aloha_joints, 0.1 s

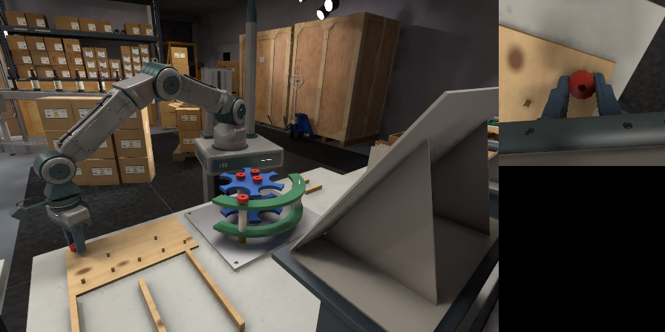R joints 51 65 -10 64 12 52 -11, 423 -549 25, 0 0 -100, -79 -61 0, 29. Torso joints 562. Base. Camera 1098 -338 470, -86 36 -36, 38 93 2
[0.896, 1.137, -0.180, 1.112, 0.212, 0.909, -0.188, 0.26, 0.562, 0.000, 0.000, 0.000]

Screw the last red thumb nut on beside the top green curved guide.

[0.892, 1.073, -0.172, 1.153, 0.193, 0.930, -0.237, 0.17, 0.562, 0.000, 0.000, 0.000]
